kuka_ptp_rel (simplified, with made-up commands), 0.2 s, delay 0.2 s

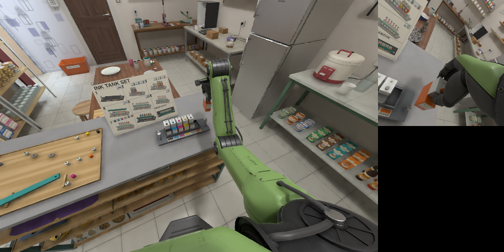R joints 50 7 91 -102 -5, 659 -233 225, 2 -14 -99, 100 -2 2, 36, tips 15 22 124, 24 73 125, 6 73 125, -10 43 55. Torso joints 730. Base. Camera 127 -17 622, 65 -14 -75, -21 -98 0

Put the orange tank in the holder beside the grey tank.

PTP_REL {A1 -3.11, A2 -1.39, A3 0.19, A4 3.30, A5 -1.58}
GRIP(20.7)
